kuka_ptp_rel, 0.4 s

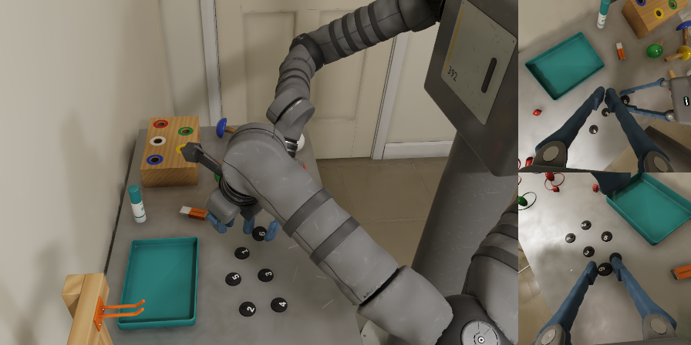R joints 52 29 -74 112 -154 72 1, 495 56 52, 32 53 -78, 84 -54 -2, 30. L joints 55 37 -49 103 -141 103 -27, 570 113 148, 20 -41 -89, -75 -65 14, 1. Camera 579 696 758, -10 -76 -65, -99 13 0

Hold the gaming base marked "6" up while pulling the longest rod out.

R: PTP_REL {A1 0.70, A2 -2.35, A3 -4.19, A4 0.06, A5 -6.27, A6 5.95, A7 6.84}
R: GRIP(19.5)
L: PTP_REL {A1 9.06, A2 -4.16, A3 -10.63, A4 -9.50, A5 -0.64, A6 3.67, A7 -14.87}
L: GRIP(0.1)
